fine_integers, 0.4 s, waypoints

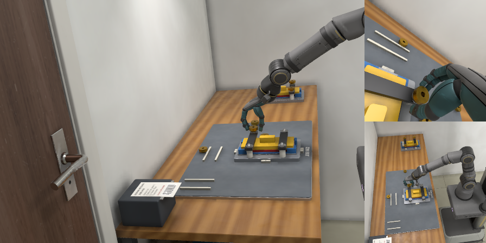R 494 -73 835, -2 1 -100, 90 -43 -2, 35, tips 12 15 104, 20 63 105, 6 63 106. Base. Camera 285 1287 1338, 30 -90 -31, -95 -27 -14
49437,-7261,83527,-26434,-16699,154,3514,1250,1533,10436,1983,6272,10499,561,6342,10553,0,0,0

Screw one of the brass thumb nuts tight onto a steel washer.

49520,-7464,83685,-19748,-24397,101,3507,1266,1493,10434,1979,6238,10498,558,6349,10549,-9,-7,-2
